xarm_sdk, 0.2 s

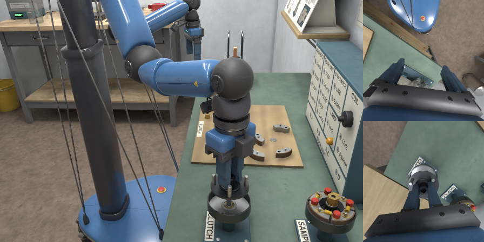R 437 -571 155, 0 0 -100, 68 73 0, 24. L 259 284 154, 0 0 -100, -44 90 0, 94. Base. Camera 438 -1113 593, -15 86 -48, 99 15 -5
right.set_servo_cartesian([436.5, -571.4, 155.2, 179.9, 0.0, 136.9])
right.set_gripper_position(214)
left.set_servo_cartesian([258.8, 283.6, 154.2, 179.8, 0.1, -153.8])
left.set_gripper_position(850)
base.move(0.0, 0.0, 0.0)

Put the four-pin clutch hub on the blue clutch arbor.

right.set_servo_cartesian([436.1, -570.3, 142.3, 179.9, -0.1, 137.0])
right.set_gripper_position(113)
left.set_servo_cartesian([258.7, 284.1, 153.9, 179.9, 0.1, -153.8])
base.move(-0.1, 0.1, 0.0)
